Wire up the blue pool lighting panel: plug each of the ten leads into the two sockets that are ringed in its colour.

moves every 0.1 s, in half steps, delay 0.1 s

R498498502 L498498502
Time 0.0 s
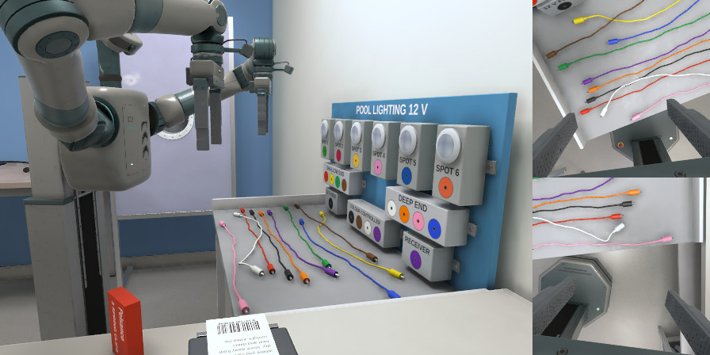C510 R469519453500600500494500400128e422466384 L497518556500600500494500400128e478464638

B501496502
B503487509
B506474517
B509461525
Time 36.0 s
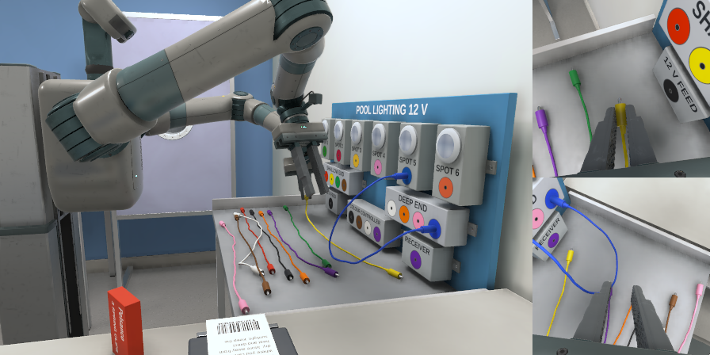C510 R535544460525587457413501451029e510459410 L535577580512586549599488497014e472493608

R608452550503504497500e508504559 L463490592499454514500
R591488542501504494500 L468490591499456514500
R569528531501504494500 L472492580499460512500
R543576518501504494500 L479492561500470510500
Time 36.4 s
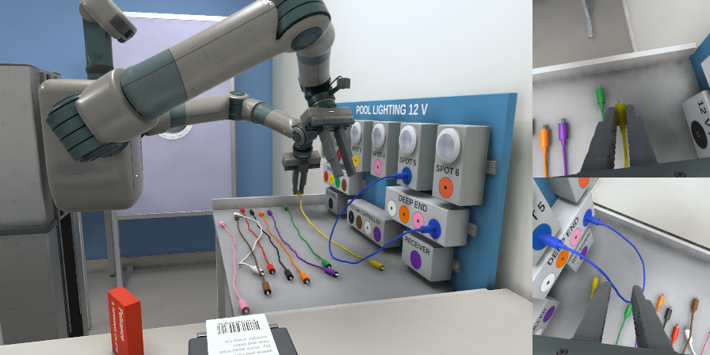C510 R551538468525587457411502454029e512460418 L529576594493587549598496521014e468494612

R523610507501506496500 L486494538501482506500
R510632502501506496500 L492494519501490504500
R502640500503506497500
R500642500503504497500
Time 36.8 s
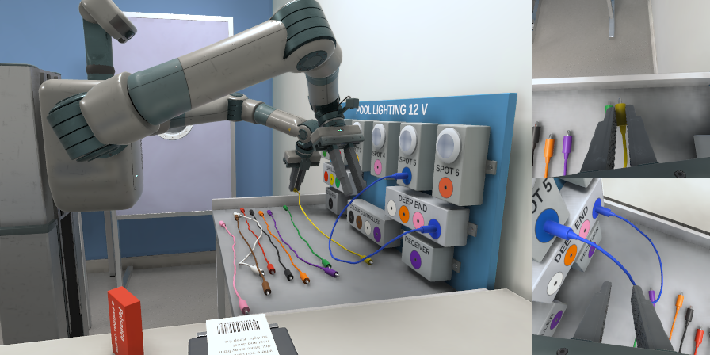C510 R556555470525586456410504457029e516471422 L527575601484587547595500532014e468494613

R504638501503504497500e524582522
R518622504503504497500 L498498498
R534600505
R553570510
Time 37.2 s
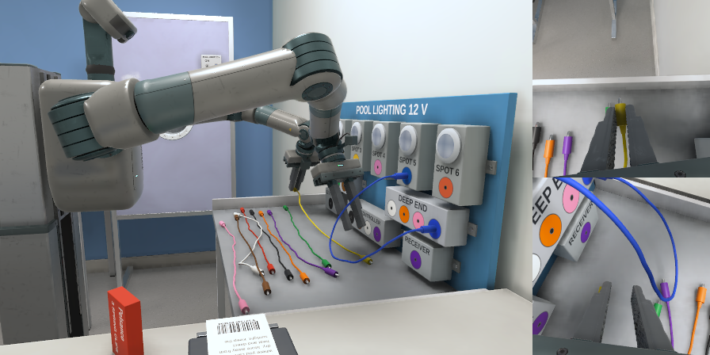C510 R557576470525586456409506460029e520484426 L527575601484586548595500532014e468494613

R567544511
R563524512
R549514509
R529506506500500498500
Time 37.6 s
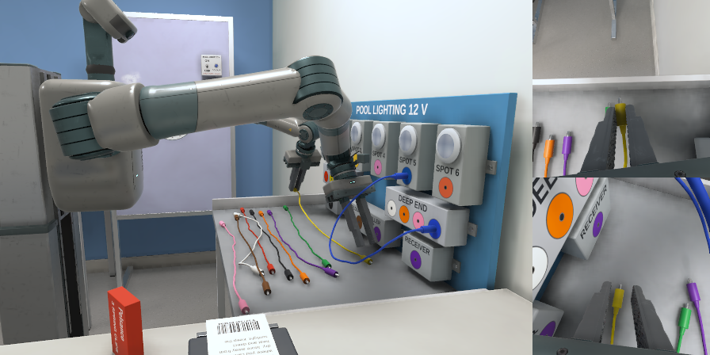C510 R567584472525586456408506460029e521490430 L527575601484586548595500532014e468494613

hold
R504498499
hold
hold
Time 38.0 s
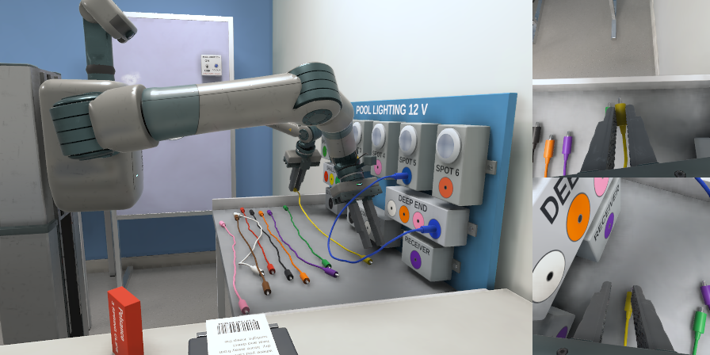C510 R570585473525586456408506460029e521491432 L527575601484586548595500532014e468494613

hold
hold
R498498498
R499498496
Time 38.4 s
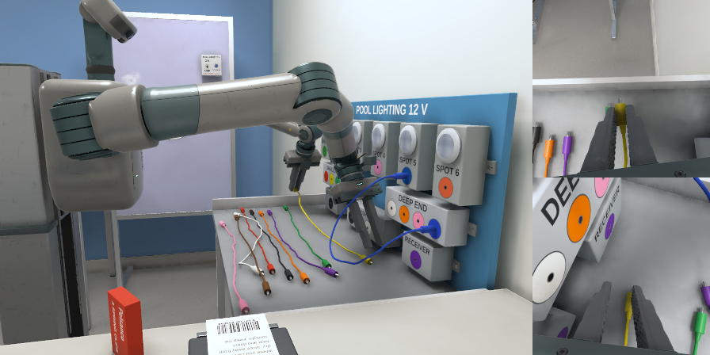C510 R570585473525586456409507460029e521491431 L527575601484586548595500532014e468494613

hold
hold
hold
R492508498500502502497
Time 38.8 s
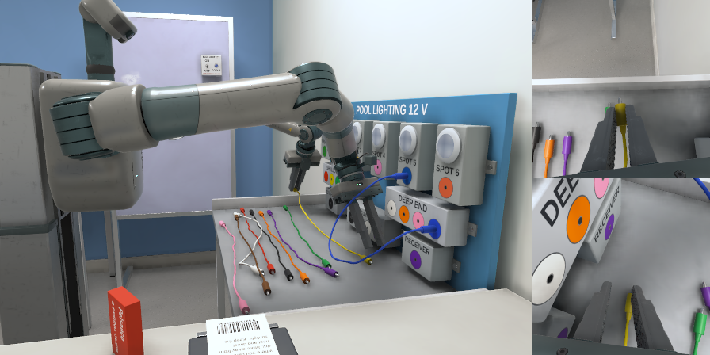C510 R570585473525586456409507460029e521491431 L527575601484586548595500532014e468494613

R486518499499504506500
R475532501496506507500
R471540502496508509500
R473540502496508509500
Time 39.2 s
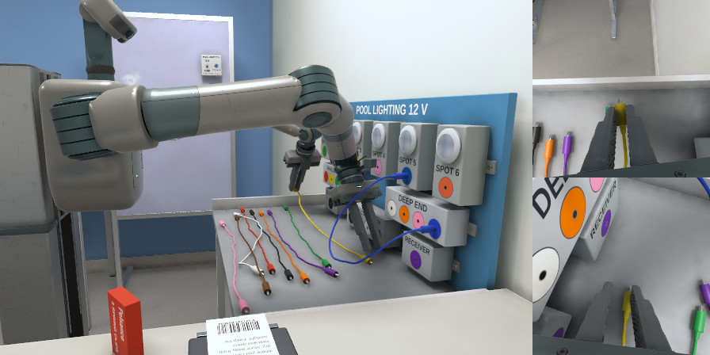C510 R568588473522586455408504462026e521494433 L527575601484586548595500532014e468494613

R482536500
R490526498
R495520497
R497512497
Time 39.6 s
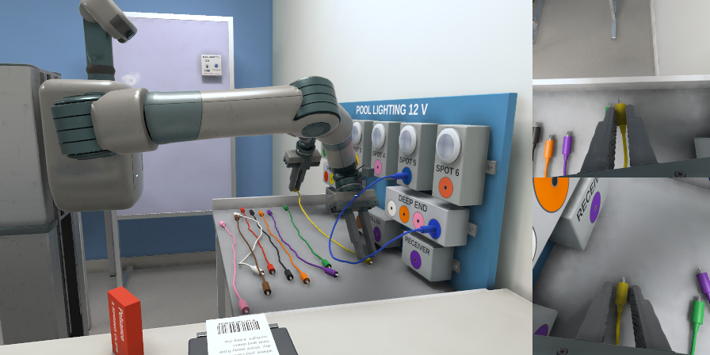C510 R565594473518586453406500465026e521498435 L527575601484586548595500532014e468494613

hold
hold
R498502500500500500474
hold
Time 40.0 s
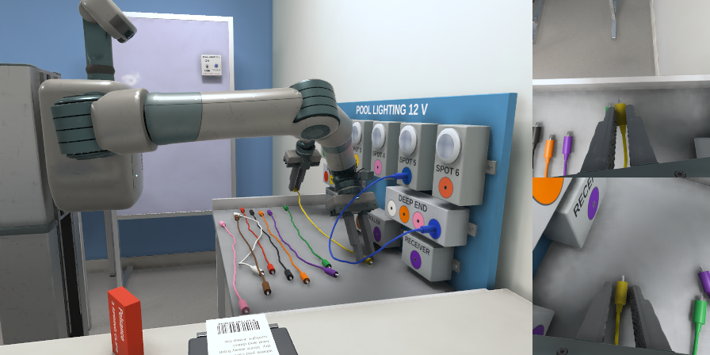C510 R565595473518586453406500465026e521498435 L527575601484586548595500532014e468494613

hold
hold
R498496498
R498484500
R496468499
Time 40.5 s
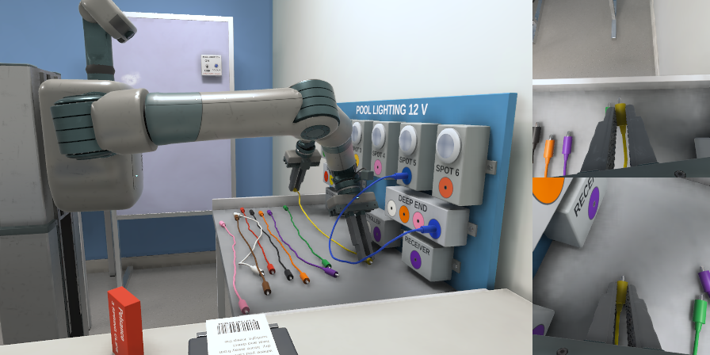C510 R565595473518586453406500465013e521498435 L527575601484586548595500532014e468495613

R498446502
R495440503
R495444503
R496460501
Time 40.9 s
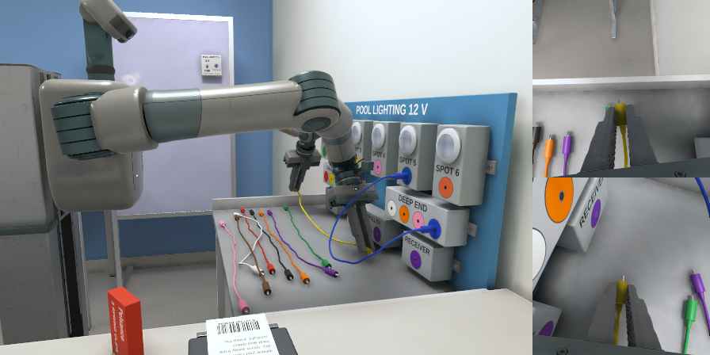C510 R565586474518586453406500465013e521493434 L527575601484586548595500532014e468494613

R498476500
hold
R498494498
hold
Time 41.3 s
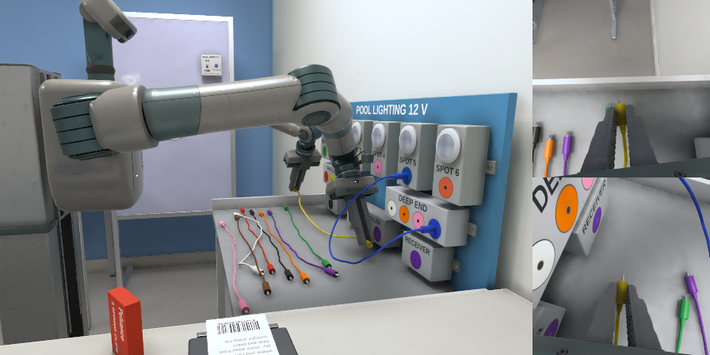C510 R565584474517586453406500465013e521492434 L527575601484586548595500532014e468494613

hold
R487494495
R473488492 L498498498500502500500
R457472491502494500500 L498496498500506500500
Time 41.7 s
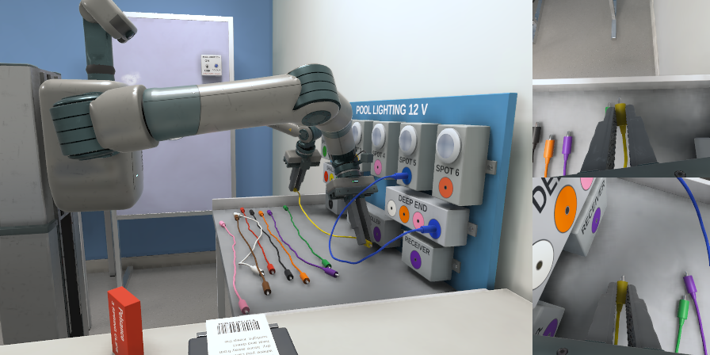C510 R564583474518586453406500465013e521491433 L527575601484586548595500532014e468494613

R449454489502488500500 L498496498500514500500
R453432490502480500500e490438463 L498494500500524498500
R467412493502472500500 L496494499500534498500
R480400496502466500500 L496494499500542500500
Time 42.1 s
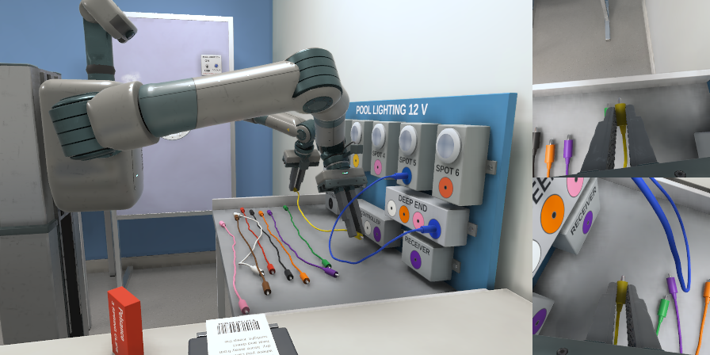C510 R557574473523587456410501456013e519482427 L527575601489586549598500522014e466494615

R488392499502462500500 L498494500500548500500
R494390499502460498500 L500492498500550500500
R498388500500460498500 L500492498500550500500
R498388502502458498500 L499492496500550500500e473488523
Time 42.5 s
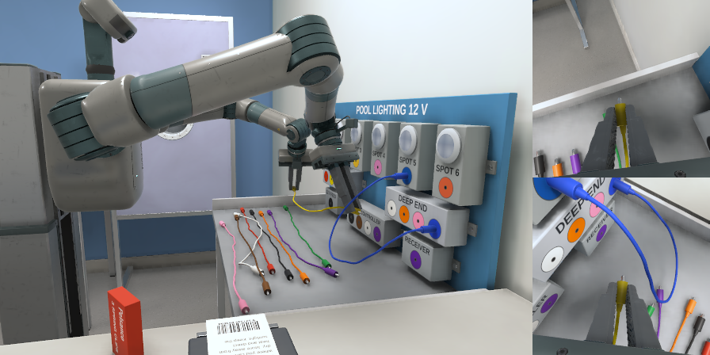C510 R556557473532587463422502438013e516470419 L527574601503586550600500495014e461492619

R498390502502458498500 L499492496500550500500
R496398509502458498500 L499484494500550500500
R496412518502460498500 L502472490500550500500
R496432538502460498500 L506452483500550500500
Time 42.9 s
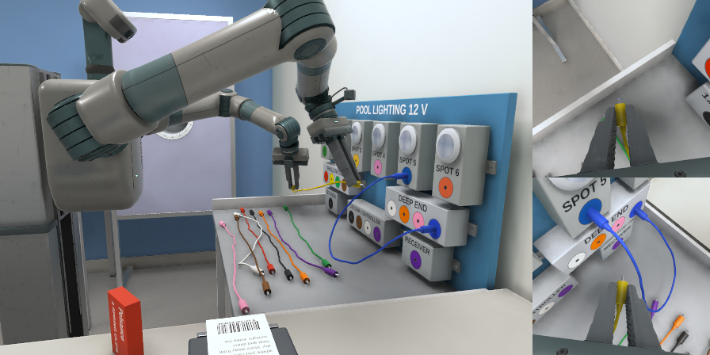C510 R555541474540587472438503421013e512461412 L527572600516586547595500468014e455490623

R496454556502458498500e490478508 L511434478500550500500
R496472577502458498500 L517422471500552500500
R493484590502458498500 L517420467500552500500
R492490601502458498500 L520426463500552500500
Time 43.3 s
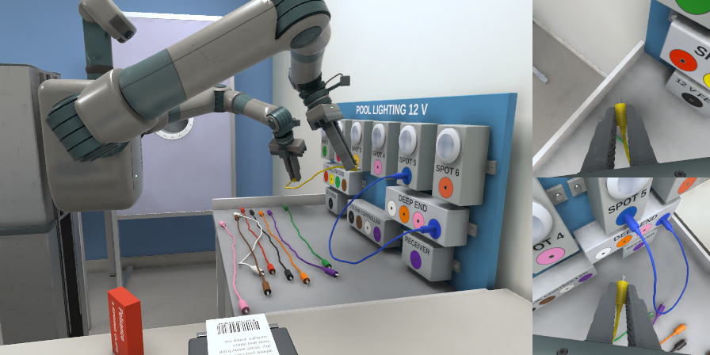C510 R555535485546587483457504410013e510458414 L530562597529587541582500442014e450485626

R491492607502458498500 L521434462500550500500
R493492607502458498500 L521448460500550500500
R493492609504458499500 L522458458500550500500e485482505
R493492607505458497500 L521468460500550500500
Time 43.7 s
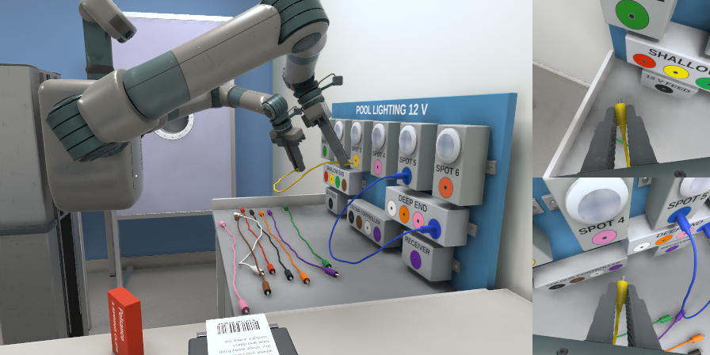C510 R554534502548587494479505402013e511459423 L533553591539587531563500422014e446481628

R493492609505458497500 L523476460500550500500
R491492607505458497500 L523484460500550500500
R491494605502458498500e505516552 L523494460500550500500
R495498597504460499500e505518550 L524512464500546500500
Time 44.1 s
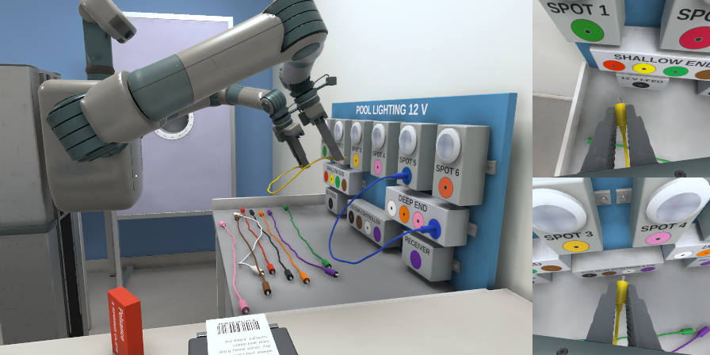C510 R553533520549587507502507400013e512461431 L537550585546587520539500408014e444480629

R501504582502466498500 L529528471498540498500
R505514561502476498500 L533546481498530498500
R510522539502484498500 L535556489500520498500
R511524523 L528552494500512500500
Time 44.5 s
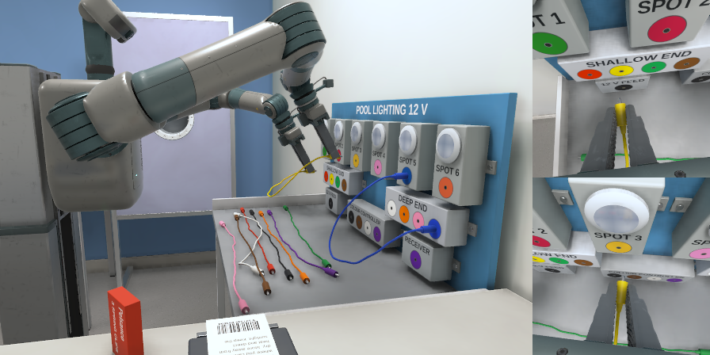C510 R553535531548587516518508402013e513464436 L542556582549587510521500402014e445485629

R510520508 L521538496
R506512501 L511520498
hold
hold
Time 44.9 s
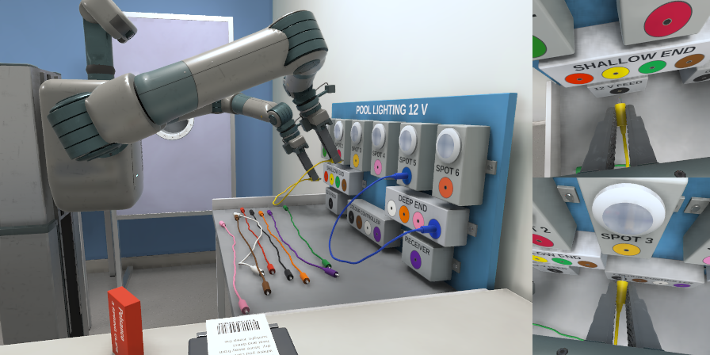C510 R555538533548586517519509402013e514466437 L545561581549587509518500402014e447488629

hold
hold
L498498498
hold
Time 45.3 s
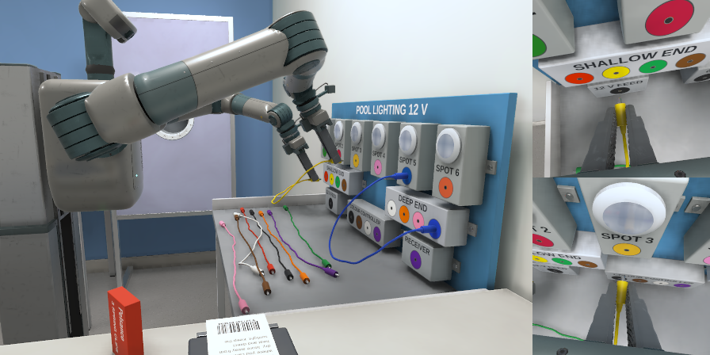C510 R555538533548586517519509402013e514467437 L545562582549587509519500402014e447488629

hold
L499498496
hold
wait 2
R510498500 L510496500
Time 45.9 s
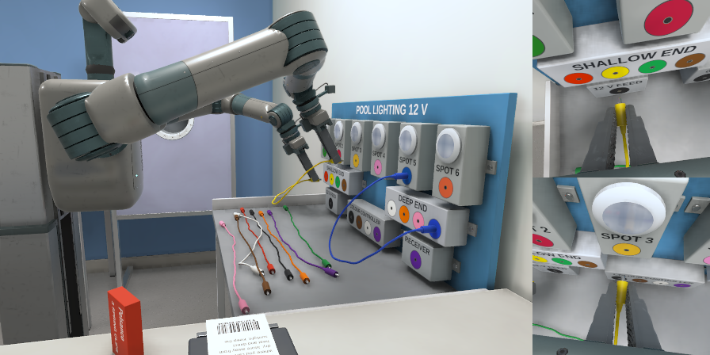C510 R555538533548586517519509402013e514467437 L545562581549587509519500402014e447488629

R524498503 L522496501
R542498505 L540496505
R552498507 L552498507500500498500
R550498507500500498500 L550498507e532498476
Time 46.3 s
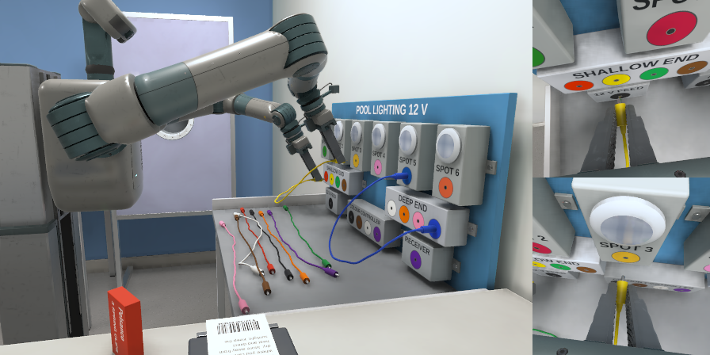C510 R559538534547586517519508402013e514468438 L549562582549587509519499402014e449488627

R541500507 L541498507501500496500e527498479
R534498505501500494500 L534496505501500494500e522502484
R530498502502500492500 L530496504502500492500
R534498503503500488500 L534498505503500488500
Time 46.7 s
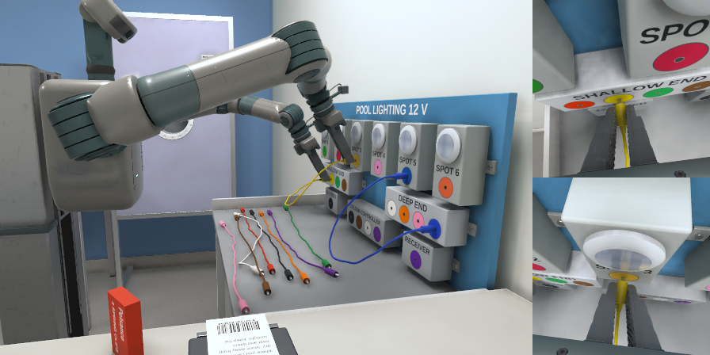C510 R566538535549586517519508402013e515470441 L556562584550586509519500402014e453488625

R540500507505500485500 L540498505503500486500
R538498506505500489500 L538498504
R534498505503500495500 L534498503502500492500
R534498505502500500500 L534496503501500496500
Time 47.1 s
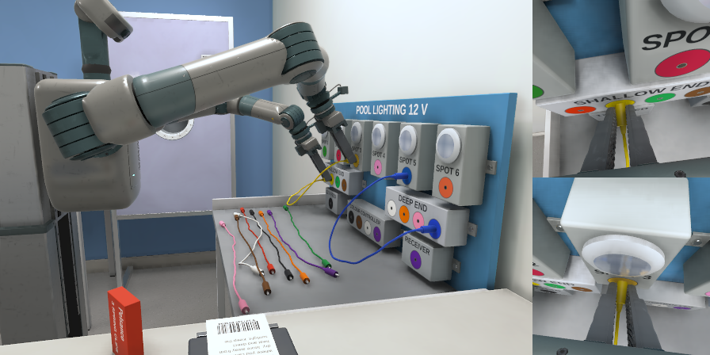C510 R568538535551584517520508402013e515472442 L557562584552585510519500402014e455489623

R531498507502500502500 L534496503500500500500
hold
hold
hold
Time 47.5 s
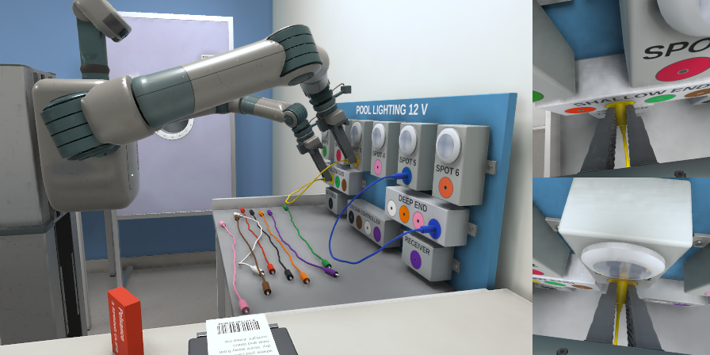C510 R568538535547587516520508402013e515473443 L558562584548587510520500402014e456488622

R534498505
hold
hold
R526498504 L526498502500502492500
R518498502503500495500 L518498502
